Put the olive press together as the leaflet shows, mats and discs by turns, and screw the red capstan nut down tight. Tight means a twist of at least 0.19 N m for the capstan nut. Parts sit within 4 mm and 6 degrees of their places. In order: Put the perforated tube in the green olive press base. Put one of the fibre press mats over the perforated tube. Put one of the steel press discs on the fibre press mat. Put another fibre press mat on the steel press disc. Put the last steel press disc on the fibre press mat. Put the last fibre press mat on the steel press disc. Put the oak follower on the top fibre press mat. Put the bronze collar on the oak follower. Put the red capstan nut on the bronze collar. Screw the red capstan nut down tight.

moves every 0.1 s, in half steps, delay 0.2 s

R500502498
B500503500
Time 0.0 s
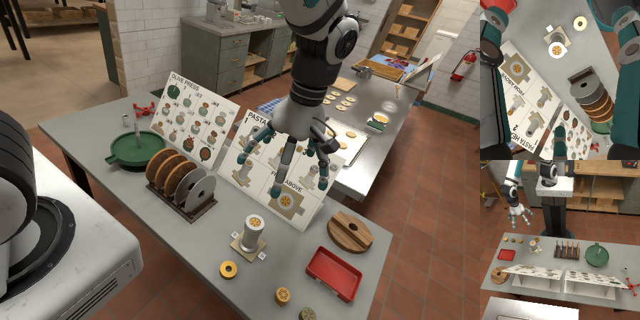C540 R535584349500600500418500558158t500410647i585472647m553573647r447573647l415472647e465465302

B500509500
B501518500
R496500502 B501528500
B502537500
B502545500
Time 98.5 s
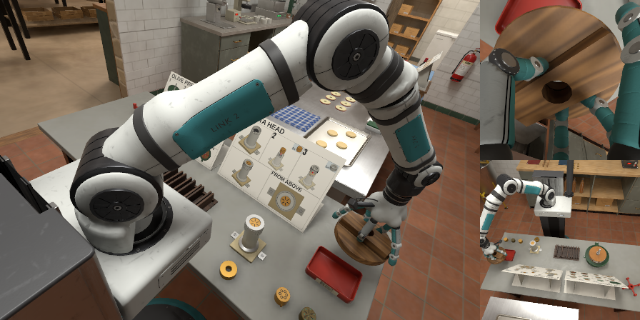C540 R611641354501600501577499564049t500466646i589471645m516527645r484527645l410471645e531517334

R384468539500496502500
R385478555500496502500m499479492r501480492
R386482563
R388484565500496502500
R388486565
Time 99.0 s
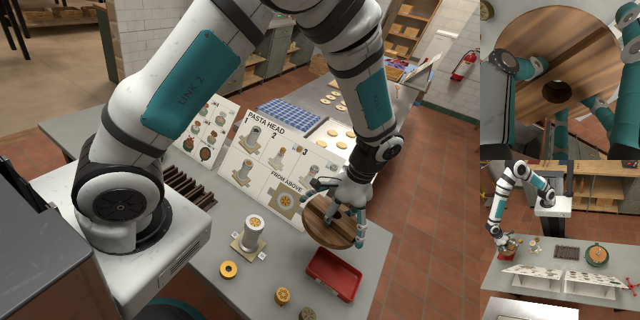C540 R581630359501600500575499567049t500465646i589471645m516527645r483527645l411471645e509499333

R388486565500496502500m500479492r500479493
R388486565500496502500
R388486565
R388488565502496502500t500527487m501479493r499479493
R388488565
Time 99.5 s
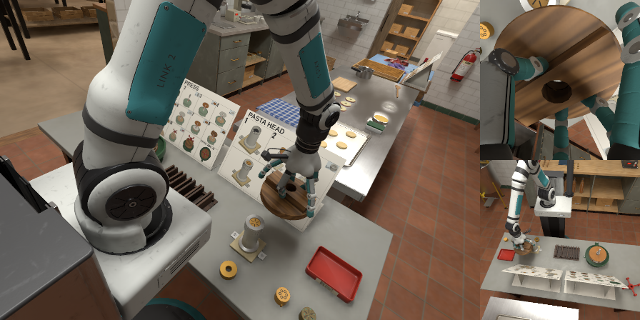C540 R552626376501600500573500569049t500465646i589471645m517527645r483527646l411471645e492491336

R388490565500496502500
R390492567500496502500
R390492567502496502500
R388494567502496502500m502479492r498479492
R388494567502496502500
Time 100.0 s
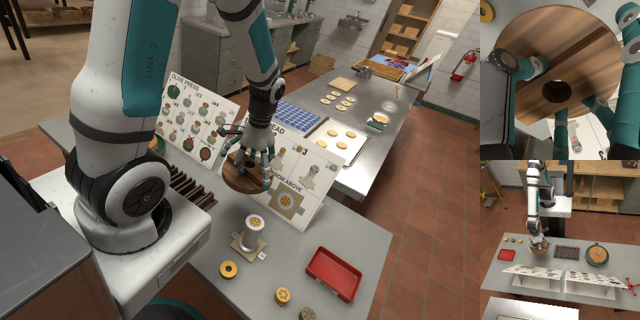C540 R522623393501600499570500571049t500465646i589471645m517527646r483527646l411471645e479488336

R390496567500496502500
R390496567500496502500m503479493r497479493
R388498567502494502500
R388500569502494502500
R390500569
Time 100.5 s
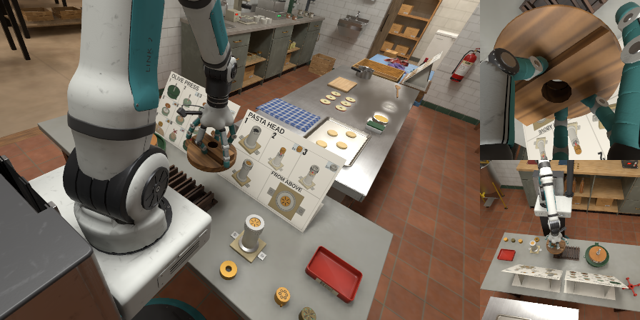C540 R490622412501600500568500574049t500465646i589471645m517526645r483526645l411471645e470489343

R390500569500496502500
R388502569500494502500t500528486m504479493r496479493
R388502569502494502500
R390502567502496502500
R390502567502496502500
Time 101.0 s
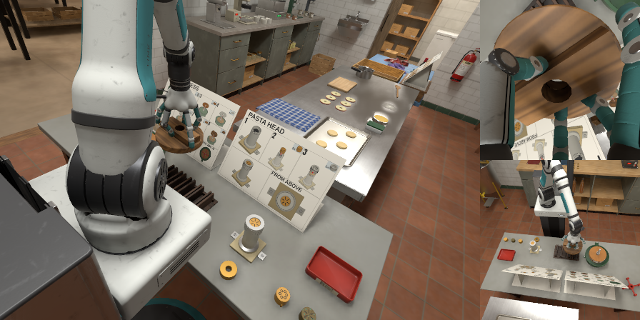C540 R463623429501600499565500576049t500465646i589471645m518526646r483526646l411471645e464492353

R390502567500496502500m505479493r495479493
R394504567500496502500
R400506564502496502500
R413510555
R428512548
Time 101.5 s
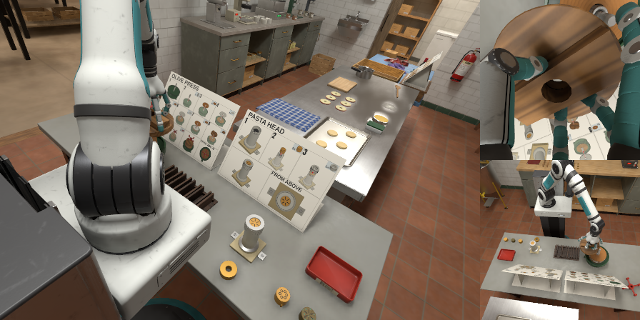C540 R434624447501600499562500579050t500464646i589471645m518526646r482526646l411471645e453501367

R451510534
R470506522m506480494r494479493
R489502509
hold
hold
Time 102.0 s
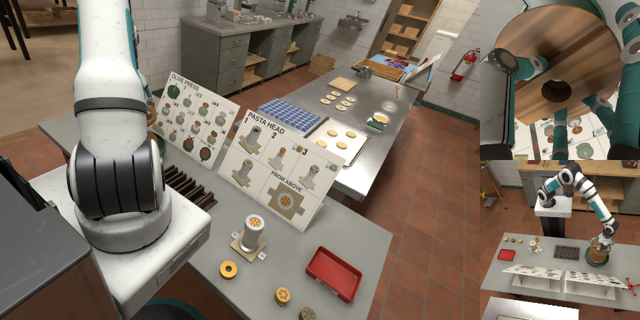C540 R418626458500600500561500579050t500464646i589471645m518526646r482526646l411471645e445510376

hold
hold
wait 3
R504506498
R504520498500498500500
R504540498
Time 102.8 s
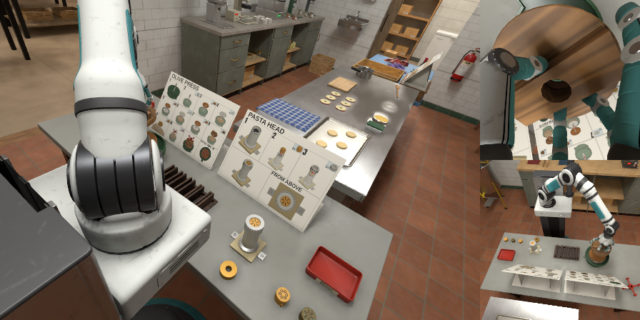C540 R417627459500600500561500579050t500464646i589471645m519526646r481526646l411471645e445510376

R502558500t500529485m506479493r494480493
R502568500
R502568498
R500556496
R500542496
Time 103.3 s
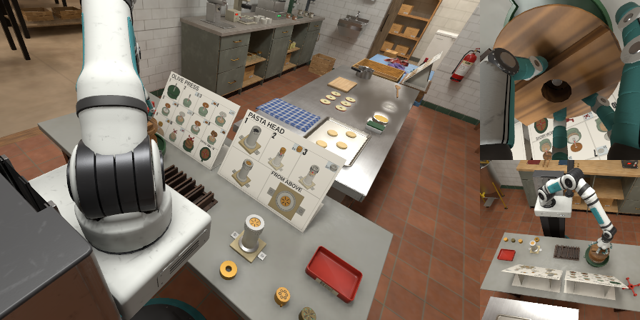C540 R418641459500600500560500580051t500464646i589471645m519526646r481526646l411471645e443516381

R500530498
R502526498
R502522498
R502518498
R500510498
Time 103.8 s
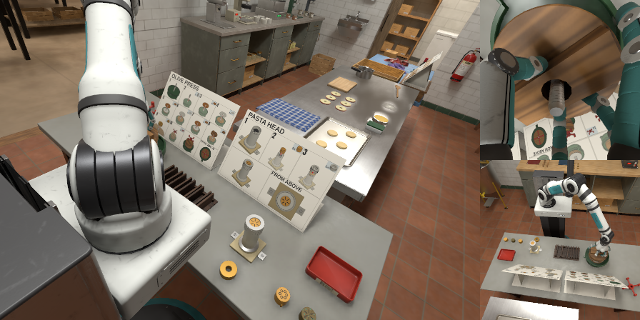C540 R418652459500600500560500580051t500464646i589471645m520526646r480526646l411471645e442522386

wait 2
Rt500515494m500491497r500491497
Rt500499500m500499500r500499500
R500498496m501500500r499500500
R500496496m501500500r499500500
R500486496t500500499m502500500r499500500
R502474498t500499500i502499499m502501500r498501500l498500499
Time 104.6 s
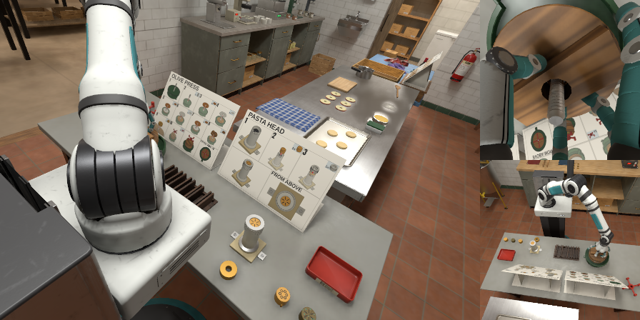C540 R418653459500600500560500580054t500462647i589471645m520527646r480527646l411471645e442523386

R502454498t500496500i503499499m504504500r496504500l497499499
R500442498t500491500i513496493m507509500r493508500l487496493
R500446498t500493500i516495491m505508500l484495490
R500464498t500497500i515495490r497505501l486495490
R502484498i511496491l490497492
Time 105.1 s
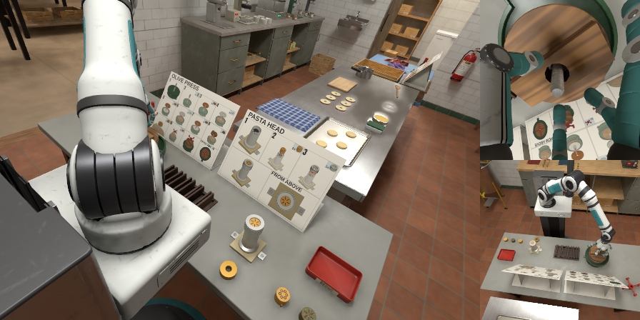C540 R418643459500600500560500580070t500455647i597469641m525534647r475533646l402468641e443518383

Ri504499496l494498495
Ri504499497r500501500l496498496
R500500498l497499497
Ri506498495
Rt500493502i501499499m504505502r496505502l501501501
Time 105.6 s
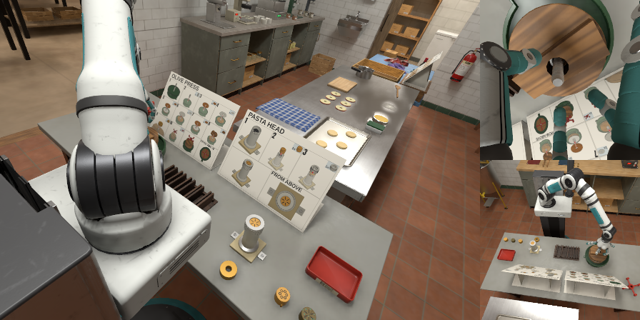C540 R418639459500600500560500580075t500454647i607465634m527537647r473537647l390464631e443516381

Rt500479504i491503506m512517503r488517503l510503507
Rt500465502i481506513m520528502r480528502l519506512
Rt500466498i479507513m519527499r479529498l519506511
Rt500480497i485505508m514520496l511504505
Rt500489497r493509497l504501501
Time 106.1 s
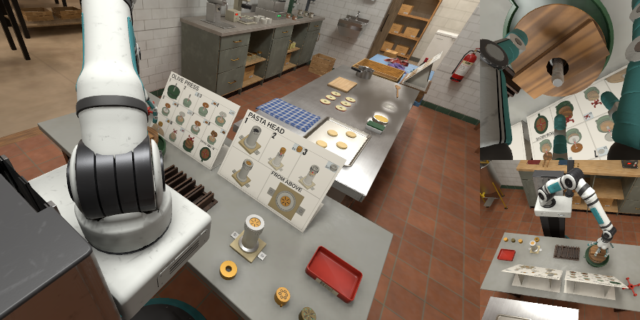C540 R418639459500600500560500580130t500425650i597468641m542558650r457559650l406469644e443516381

Rl499500498
Rl497499497
R502500498t500500499l496499497
Rt500501500l496499497
R502500496l496499496 B500501500
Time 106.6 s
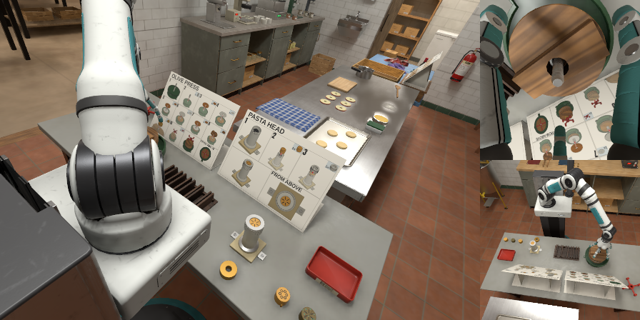C540 R418639459500600500560500580158t500409647i586472647m552573646r447572647l418474650e443516381

R504500496
R504500496l497499497 B500502500
R506500495 B500503500
R506500495 B499503500
R506502495 B499504500
R509500493 B499504500
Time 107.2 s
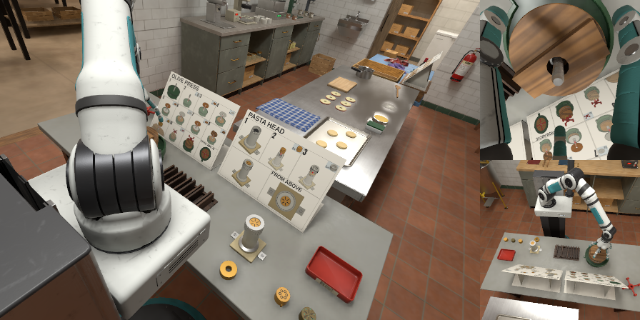C540 R418639459500600500560500580158t500410647i586472647m552573646r447572647l415473647e443515381

R510500495 B500505500
R511500493 B500505500
R511500493 B500506500
R511500491 B499506500
R513500491 B499507500
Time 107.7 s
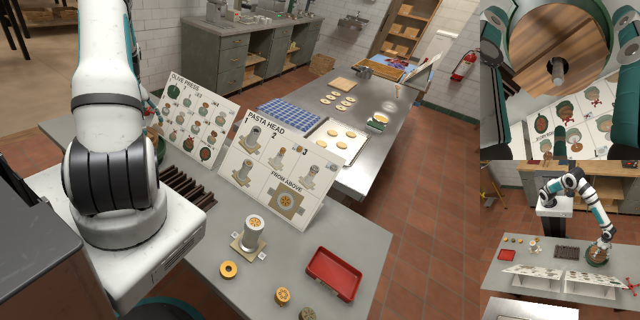C540 R418639459500600500560500580158t500410647i586472647m552573646r447572647l415473647e442514382

R515500491 B499507500
R515500491 B499508500
R515500489 B499508500
R517500489 B499509500
R519500490 B499509500
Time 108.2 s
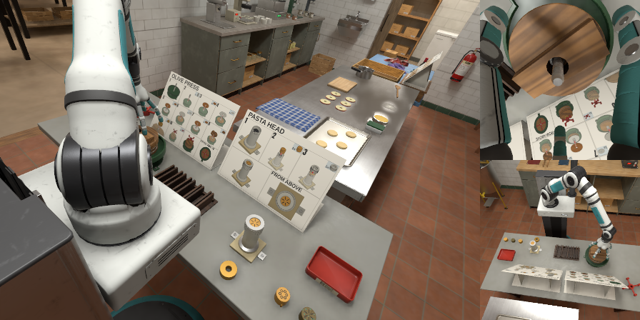C540 R418639459500600500560500580158t500410647i586472647m552573646r447572647l415473647e440513382

R519500490 B499509500
R519500488 B499510500
R519500488 B499511500
R519502488 B499511500
R521500488 B499511500
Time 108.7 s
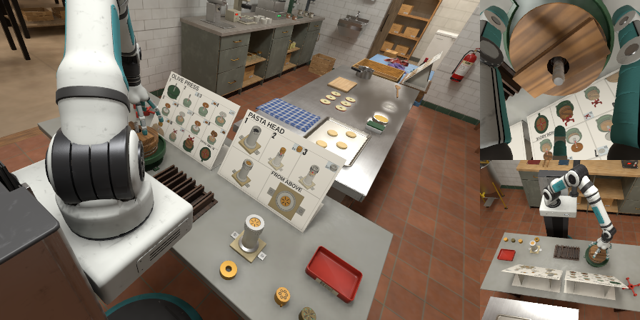C540 R418639459500600500560500580158t500410647i586472647m552573646r447572647l415473647e437510384

R523500486 B499512500
R523500484 B498513500
R523500486 B498513500
R523500486 B499513500
R525500486 B499513500
